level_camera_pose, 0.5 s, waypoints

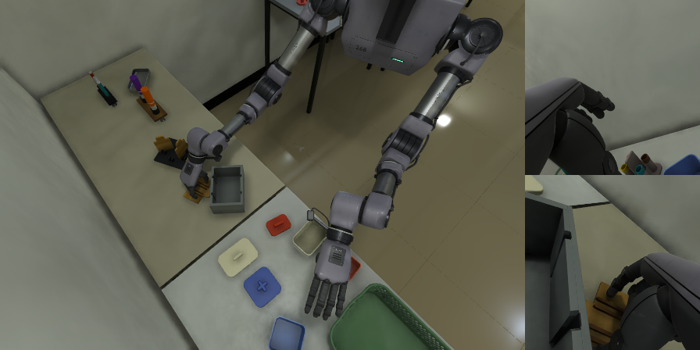R -268 976 472, 8 100 -4, -55 1 -83, 41, tips 15 8 125, 24 85 126, 5 43 74, -11 40 66, -27 37 60. L 122 728 67, -17 83 -53, 30 56 77, 96, tips 15 12 123, 26 -105 124, 5 -106 125, -16 -106 122, -40 -102 103. Base. Camera 996, -1 88 48, 100 1 0
R433744368508600496445501417041t500500500i500500500m500500500r500500500l500500500 L531682267483583447530556577096t500500500i500500500m500500500r500500500l500500500 B500500500

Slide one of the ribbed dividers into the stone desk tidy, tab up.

R433744368508600496445501417031t500505500i500490500r499500500
